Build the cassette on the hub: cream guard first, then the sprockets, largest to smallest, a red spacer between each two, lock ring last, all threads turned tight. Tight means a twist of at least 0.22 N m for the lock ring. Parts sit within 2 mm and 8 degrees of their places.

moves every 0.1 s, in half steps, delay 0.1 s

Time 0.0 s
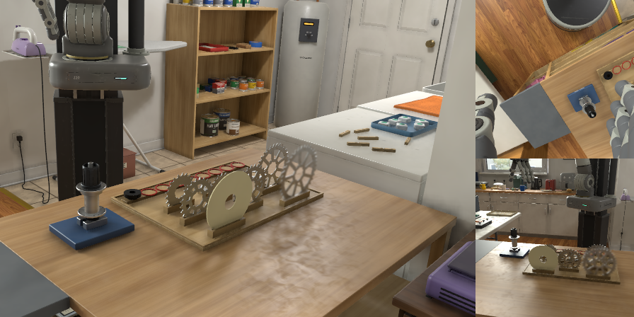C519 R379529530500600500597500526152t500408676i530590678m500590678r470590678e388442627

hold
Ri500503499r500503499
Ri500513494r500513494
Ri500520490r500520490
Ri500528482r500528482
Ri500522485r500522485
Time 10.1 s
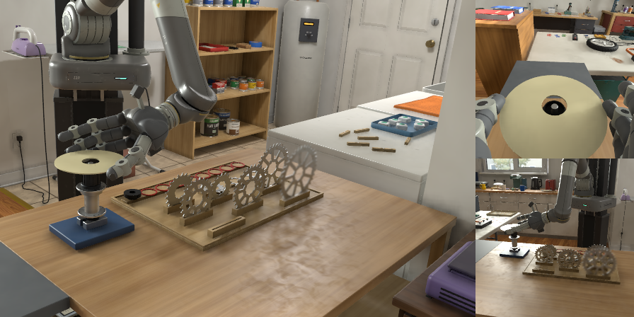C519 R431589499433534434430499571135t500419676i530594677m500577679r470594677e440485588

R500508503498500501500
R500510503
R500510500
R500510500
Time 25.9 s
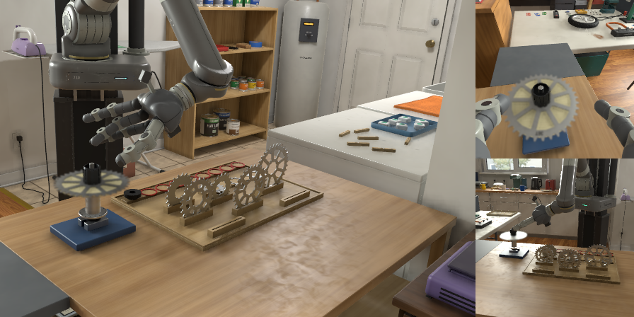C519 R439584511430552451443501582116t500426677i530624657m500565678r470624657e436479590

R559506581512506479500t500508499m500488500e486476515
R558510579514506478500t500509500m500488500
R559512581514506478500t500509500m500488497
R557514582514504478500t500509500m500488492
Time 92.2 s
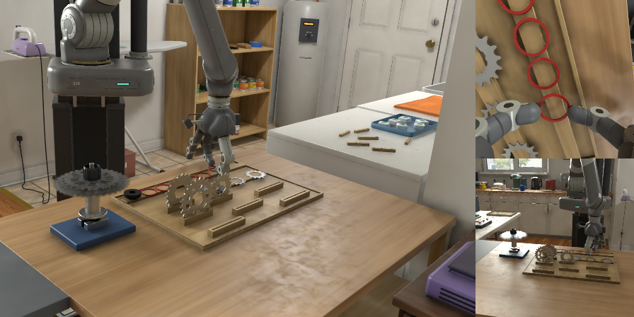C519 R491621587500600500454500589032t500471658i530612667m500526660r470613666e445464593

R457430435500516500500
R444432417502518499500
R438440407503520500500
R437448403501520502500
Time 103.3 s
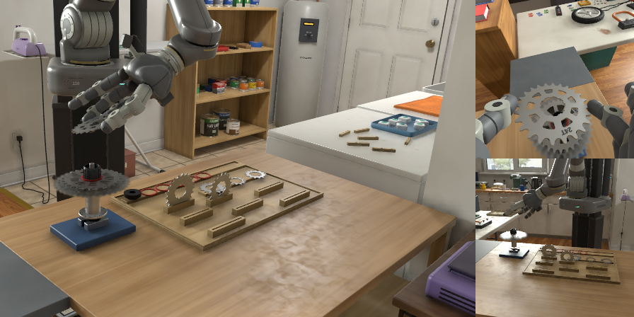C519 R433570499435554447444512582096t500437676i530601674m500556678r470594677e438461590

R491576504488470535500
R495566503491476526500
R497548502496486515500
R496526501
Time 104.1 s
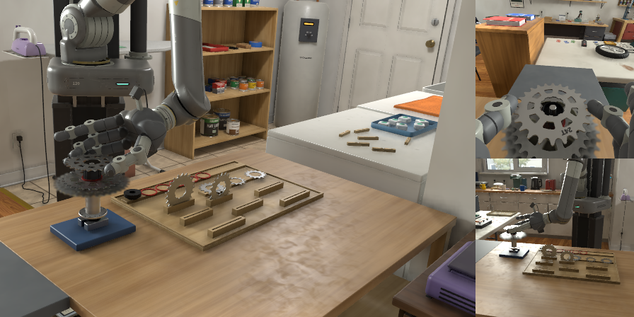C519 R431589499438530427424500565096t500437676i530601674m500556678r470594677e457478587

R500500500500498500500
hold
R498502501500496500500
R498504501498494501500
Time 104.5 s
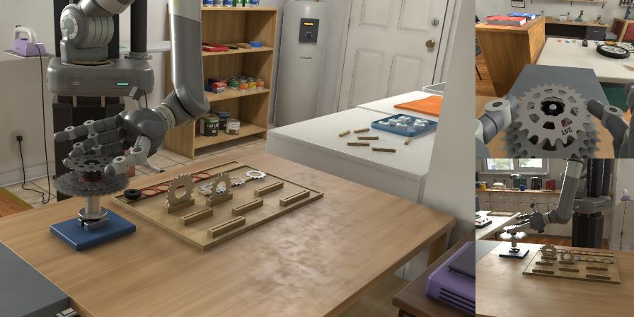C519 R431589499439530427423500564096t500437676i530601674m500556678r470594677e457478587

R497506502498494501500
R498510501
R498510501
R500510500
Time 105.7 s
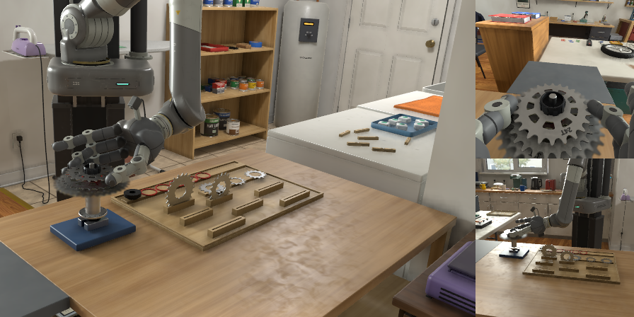C519 R431594499442529424421500561096t500436676i530601674m500555678r470594677e459482586

Rt500501500m500498500
Rt500499500m500501500
R500498500t500497500m500502500
R501494502t500496500m500503500
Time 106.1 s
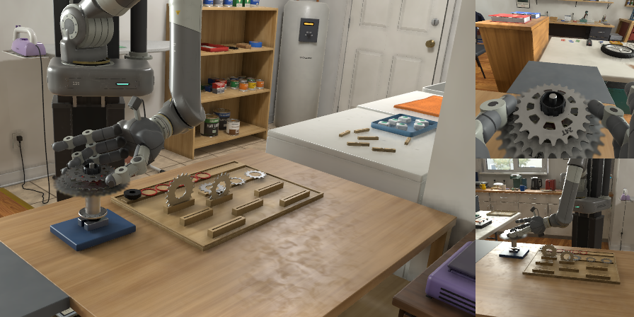C519 R431594499442529424421500561099t500435676i530601674m500557678r470594677e459482585

R501490502i500504497m500508500r500506497
Rt500499500i500513492m500507500r500517491
Rt500501500i500515490r500519489
Rt500502500i500514490r500516490
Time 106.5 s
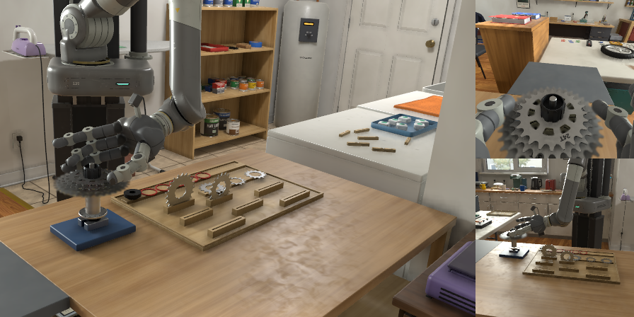C519 R431593499442529424421500561108t500432676i530609669m500564678r470605672e459481586

Rr500513490
Ri500507495r500511491
Rt500500499i500506495r500508493
R500498500i500509492m500496500r500505495
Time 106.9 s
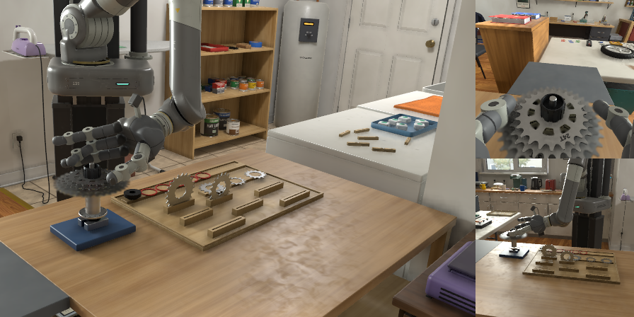C519 R431593499442529424421500561107t500434676i530617664m500564678r470621660e459481586

R500488503502500499500t500508500m500488500
R504478509505502497500t500512500m500488500r500502499
R519468531509504489500m500488500
R537464552516506481500t500508500i500501499m500488495
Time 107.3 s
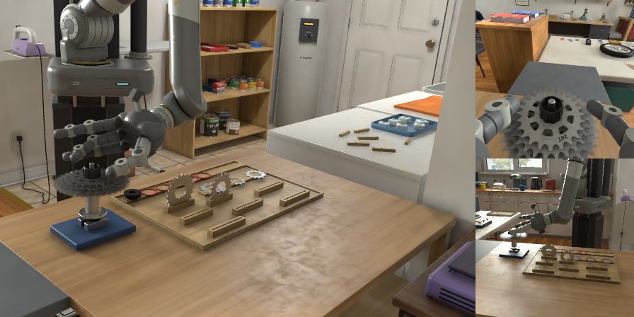C519 R432590501442532426421500562090t500441676i530624657m500554678r470626656e457478587

R549476578523508474500t500505500m500488491
R558496594528510471500t500505500m500487485
R565512601530510469500t500508497m500490487
R568522601532510468500t500512490m500496493
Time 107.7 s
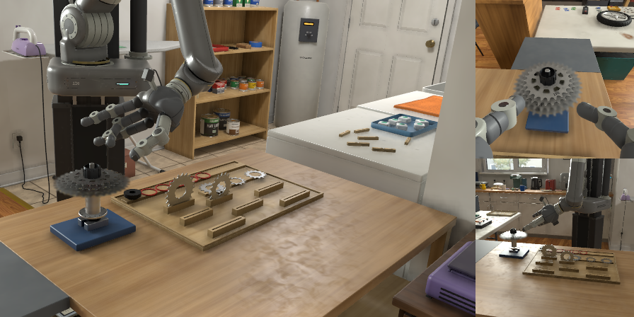C519 R443587519446555436425504567067t500447676i530624657m500537666r470624657e446464595

R565528601532510465500t500512487m500498496
R563532600532512465500t500512487m500501500
R561536599533512467500t500506498i500498502m500496497r500499501
R563542597533510467500t500497503i500501500m500499499r500500499
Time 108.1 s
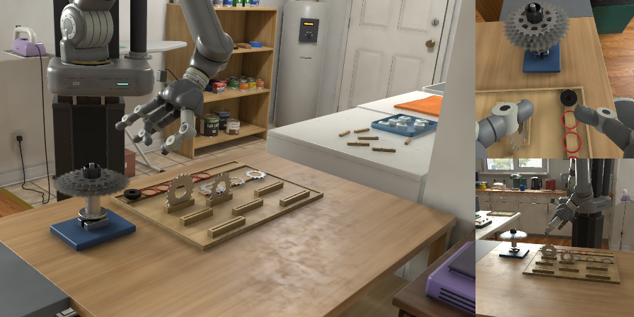C519 R458594541459579455432506573048t500463662i530625657m500534661r470624657e438457598

R562546596533510467500t500499499
R559548595532510465500t500501494
R558554594532510465500t500502497i500499501m500498500r500503497
R556562588532510465500t500502500i500498502m500495498r500502498
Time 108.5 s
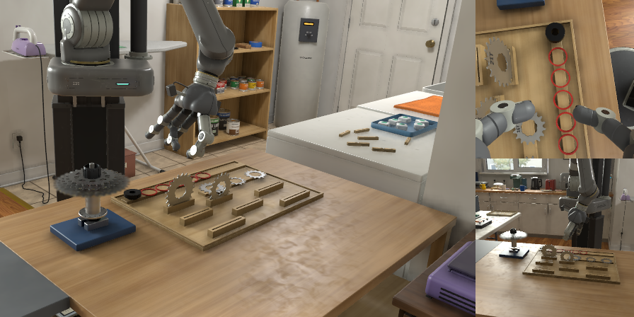C519 R472604562478595477439505579046t500463660i530624658m500533660r470620661e435456596

R548570576530510469500t500501498i500501499m500501500r500505495
R537572560528508473500t500501498i500501499r500505496
R524564537518504480500t500500497
R510550518511502488500t500500499
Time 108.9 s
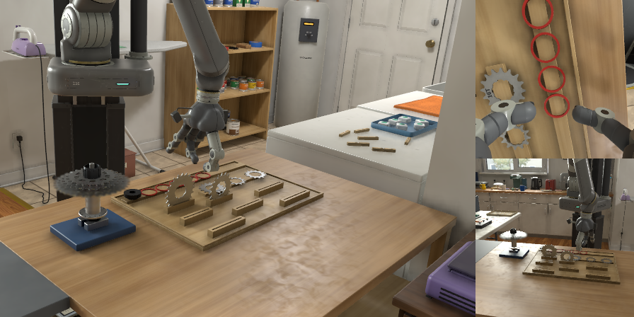C519 R482619578496600497445501584045t500465659i530623658m500533659r470620661e437462587

R503532508i500502498r500504496
R498516501
hold
Rr500504496
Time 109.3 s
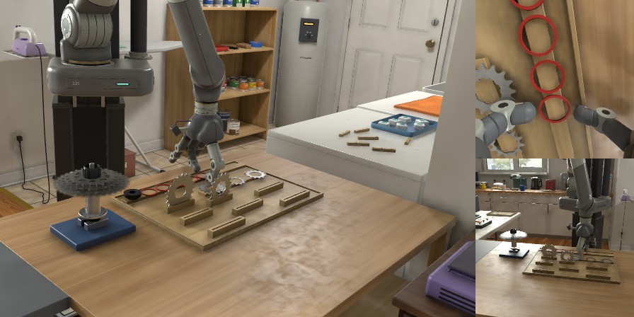C519 R483625579500600500446500584046t500464658i530623659m500533660r470622660e440466583

Rr500503497
hold
Rt500503500i500502498m500496501
Rt500510500m500488501
R500500500t500510500m500488500
Rt500506500m500496500
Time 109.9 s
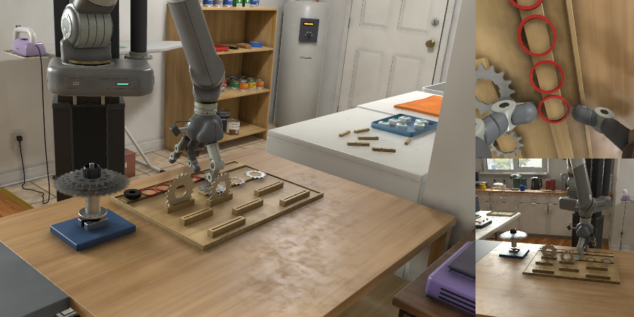C519 R483625579500600500445500584039t500467658i530622659m500530660r470620661e440467583

Rt500501499i500501499m500498498r500503497
Rt500502498i500498502m500496497r500499501
Ri500495504r500497503
R500498500i500494504r500496503
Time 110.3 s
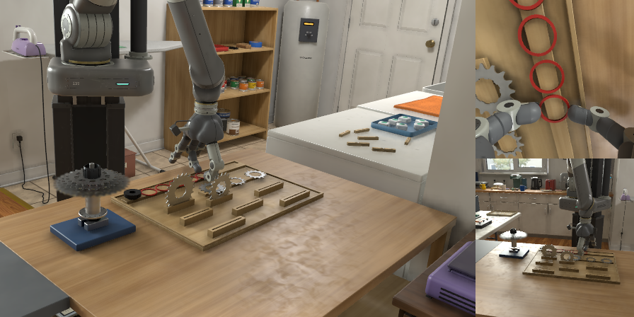C519 R483624579500600500445500584032t500471658i530621661m500526660r470619662e439466583

R500492500i500495504m500497499r500496503
R498476497500502500500r500496503
R492456489500506500500i500501499r500495503
R479436466500512500500
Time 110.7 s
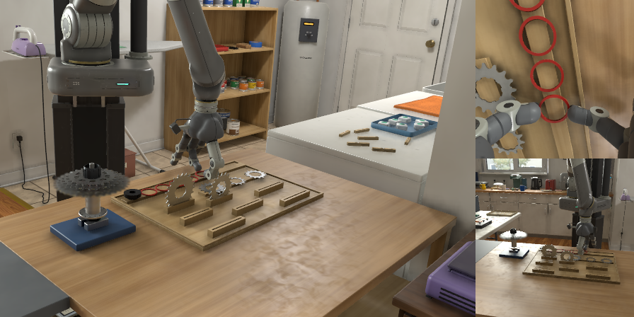C519 R482622579500600500446500584032t500471658i530612667m500526660r470615665e438465583

R463426443500518500500r500496502
R451426422500522500500r500495503
R441434409502524499500r500494504
R439440401502524499500
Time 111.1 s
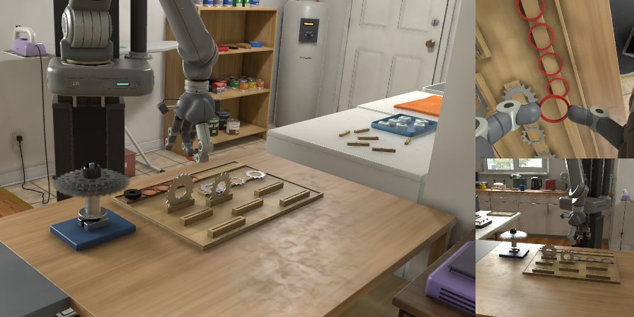C519 R477609570500600499455501589032t500471658i530609669m500526660r470610668e422456585

R435444397501526502500
R433450398501526502500
R435454397500524500500
R434456395498524501500
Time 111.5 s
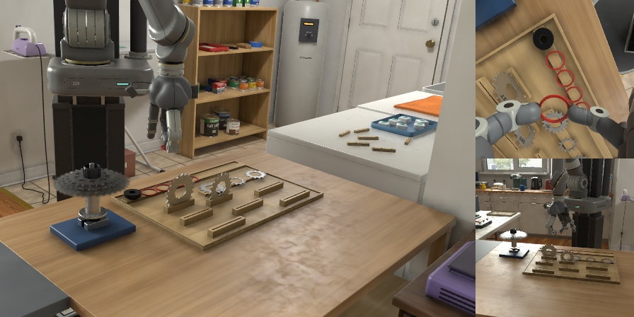C519 R461595546500600500475500597032t500471658i530609670m500526660r470604672e407452585

R431458394498526501500
R431464394498526501500
R433470393500524500500
R432480392500524500500
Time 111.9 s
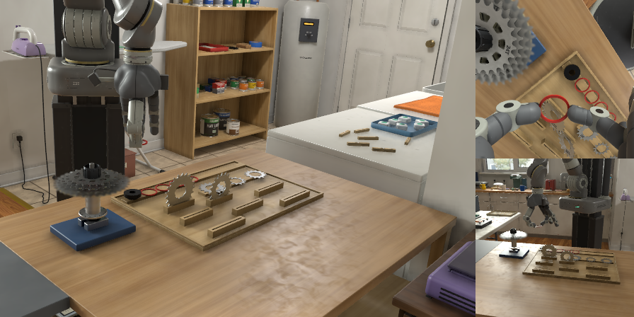C519 R446585523500600500493500600032t500471658i530609670m500526660r470604672e400453582

R433492398498524501500e489526459
R446512418498520501500
R463528440498516501500t500504499i500504497m500496499
R480530468498510501500
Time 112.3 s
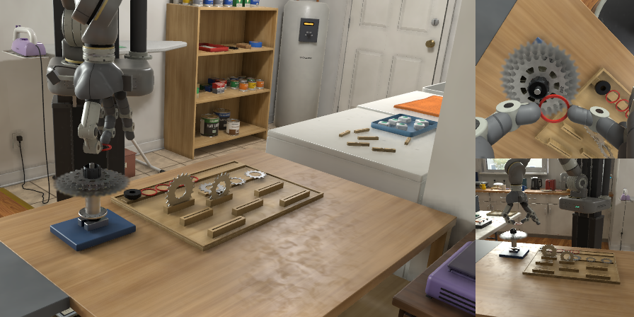C519 R432584501501600501511499599032t500471658i530609670m500526660r470604672e396458574

R495522489
R500510500
hold
hold
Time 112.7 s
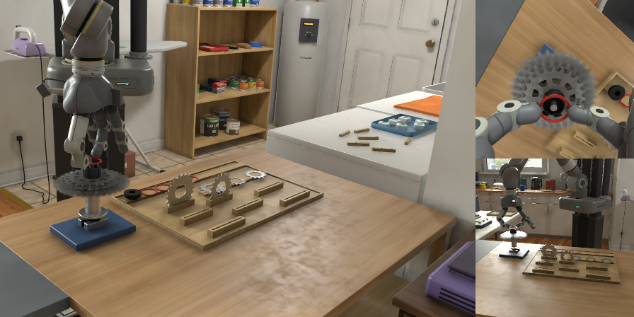C519 R430589497500600500515500599032t500471658i530609670m500526660r470604672e395462569

R500500500
R502502499502500499500
R500506497
R500510497503500500500
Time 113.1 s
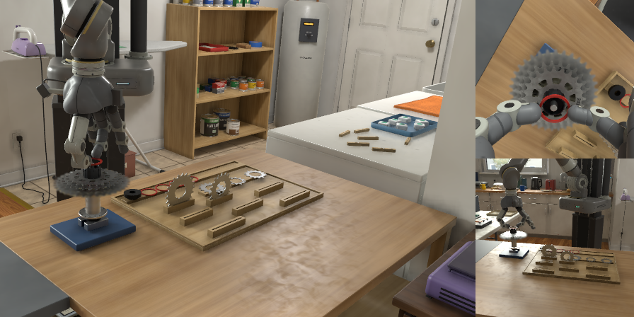C519 R430589497500600500515500599032t500471658i530609670m500527660r470604672e395462569

R500512500
R501512502
R500512500
R500514500
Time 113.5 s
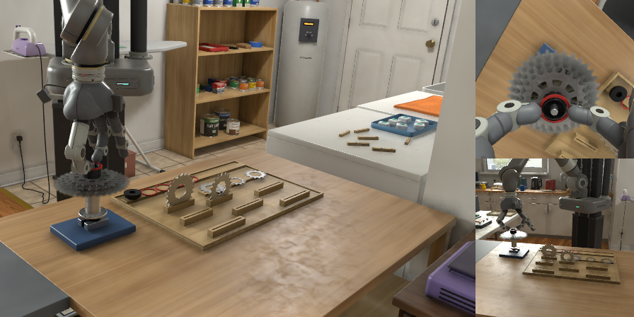C519 R430591497500600502515498599032t500471658i530609670m500527660r470604672e396464567

R500518500
R500518500
R498512501
hold
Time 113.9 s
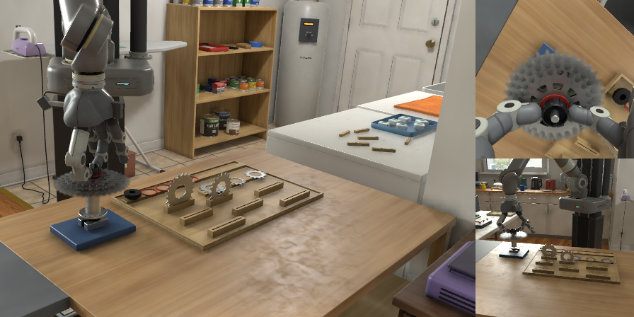C519 R430595496500600502515498599032t500471658i530609670m500526660r470604672e396465566

hold
Rt500502499i500503498m500496499
R500502500t500501500i500501499m500499500
Rt500499500i500501500m500501500
Rt500498500m500503500
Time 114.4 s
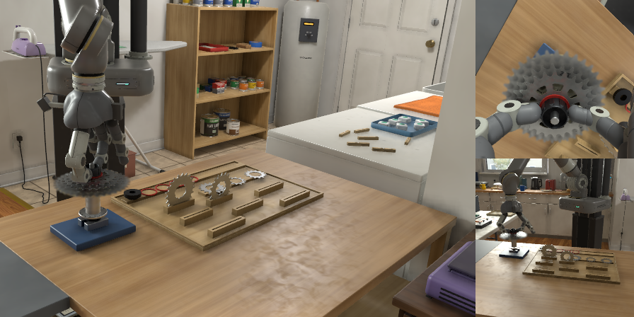C519 R430596496500600502515498599032t500471658i530609670m500526660r470604672e396465565

R498492501t500496500i500501499m500504500
R501478502t500495501i500500501m500505500
R509454506502506496500t500494500i500508494m500505500r500510494
R518438512503512491500t500496500i500511491r500515490
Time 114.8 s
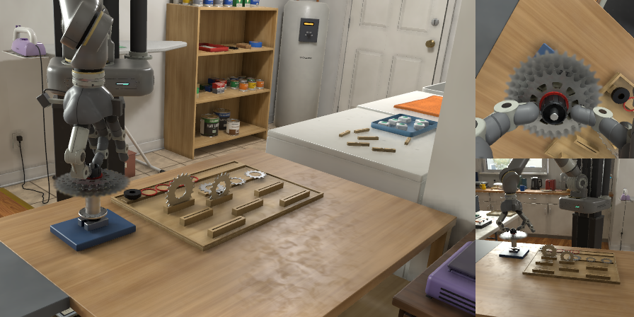C519 R430592497501600502515498599040t500467658i530610669m500531661r470604672e396465566

R540440526507524485500i500507495
R564452543511532480500i500506495r500510491
R585476555512538475500i500511491r500505495
R595500563512540472500i500507494r500505496
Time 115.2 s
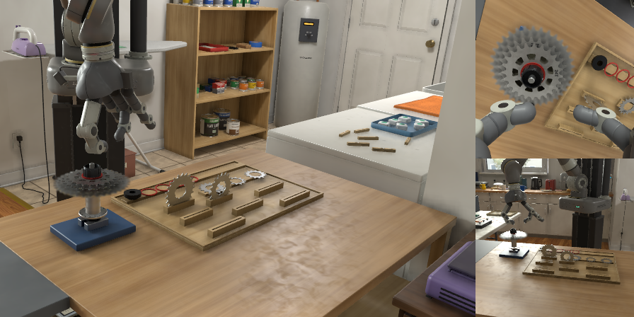C519 R441581504514599506534490594046t500464658i530616664m500534661r470619662e394459573

R595524566513540474500i500507494r500506495
R590540562513540474500r500507494
R577556554512536475500
R557564543508530477500e493522473
